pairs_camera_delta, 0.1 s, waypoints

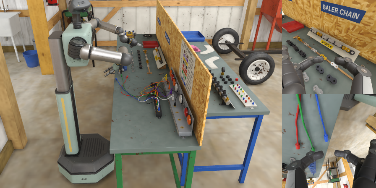R -231 -185 2336, -23 57 79, -94 7 -32, 25, tips 0 -22 129, 23 102 129, 0 21 131, -23 103 129. L 0 -485 2542, 70 15 70, 61 38 -69, 25, tips 0 23 129, 23 -102 129, 0 -20 131, -23 -103 129. Base. Camera 1057, 0 -87 -49

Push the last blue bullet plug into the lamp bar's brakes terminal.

R: position x=+0 y=+2 z=+1 rotation rx=-0.4 ry=+0.0 rz=-0.4 grip=+1 thumb thumb_x=+0 thumb_y=+0 thumb_z=+0 index index_x=+0 index_y=-1 index_z=+0 middle middle_x=+0 middle_y=+0 middle_z=+0 ring ring_x=+0 ring_y=+0 ring_z=+0 | L: position x=+0 y=+0 z=+1 grip=+1 thumb thumb_x=+0 thumb_y=+0 thumb_z=+0 index index_x=+0 index_y=+0 index_z=+0 middle middle_x=+0 middle_y=+0 middle_z=+0 ring ring_x=+0 ring_y=+0 ring_z=+0 | base forward=+0 left=+0 turn_left=+0.0
